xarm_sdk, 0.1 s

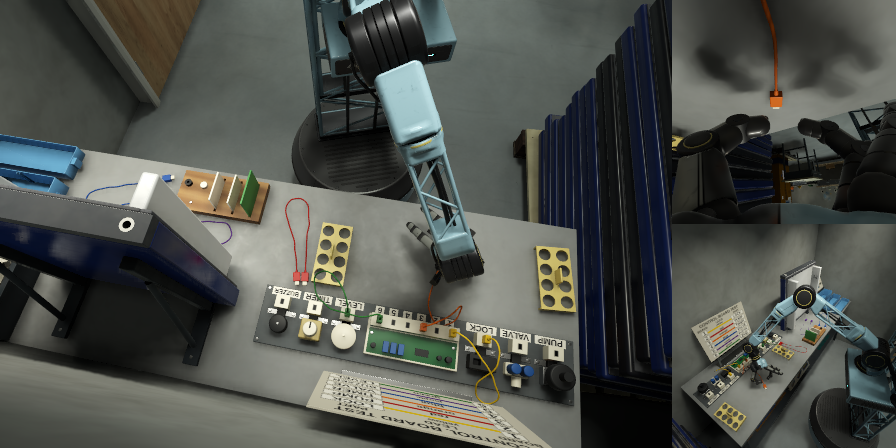R 682 142 59, -39 28 -88, -73 -68 11, 34, tips 0 -30 158, 30 125 156, 0 28 160, -30 122 160. Base. Camera 993 -209 1140, -36 3 -93, 15 99 -3
arm.set_servo_cartesian([682.4, 142.2, 58.9, 173.0, 27.7, -50.2])
arm.set_gripper_position(189)
arm.move_thumb(0.0, -29.6, 158.0)
arm.move_index(30.3, 125.0, 156.4)
arm.move_middle(0.0, 27.6, 160.4)
arm.move_ring(-30.3, 121.8, 159.6)
base.move(0.0, 0.0, 0.0)

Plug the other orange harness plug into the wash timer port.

arm.set_servo_cartesian([679.8, 148.9, 40.0, 172.8, 30.6, -51.8])
arm.move_middle(0.0, 28.5, 159.9)
arm.move_ring(-30.3, 125.1, 156.4)
